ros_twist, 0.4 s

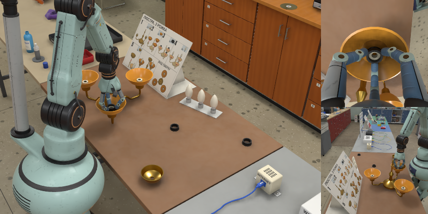R 279 115 110, 0 0 -100, -57 82 0, 34, tips 0 -25 147, 22 12 147, -21 13 147. Base. Camera -629 -1047 1150, 59 56 -58, 69 -72 0

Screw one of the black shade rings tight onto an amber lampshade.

twist: {linear: {x: 0.000, y: 0.000, z: -0.002}, angular: {x: -0.02, y: 0.01, z: -1.74}}
gripper: {position: 0.018}
thumb: {thumb_x: 0.000, thumb_y: 0.019, thumb_z: -0.009}
index: {index_x: -0.023, index_y: -0.010, index_z: -0.012}
middle: {middle_x: 0.023, middle_y: -0.013, middle_z: -0.012}
cmd_vel: {linear: {x: 0.000, y: 0.000}, angular: {z: 0.000}}
